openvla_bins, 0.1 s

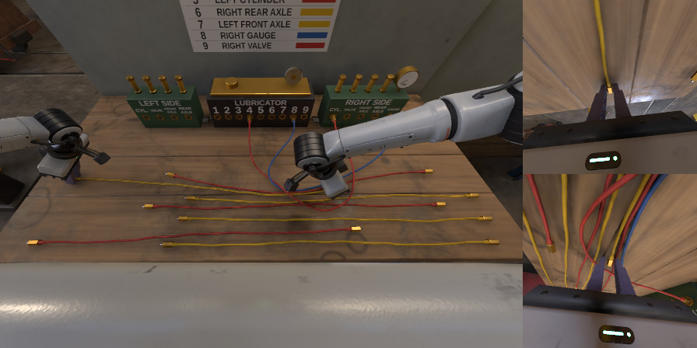R 239 37 568, 55 31 77, -26 -81 52, 21. L -598 11 589, -57 45 69, 1 84 -54, 16. Base. Head 0 57. Camera 519, 0 -54 -84

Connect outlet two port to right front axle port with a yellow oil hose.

128 128 128 128 129 128 2 128 128 128 128 128 128 1 128 128 128 128 128
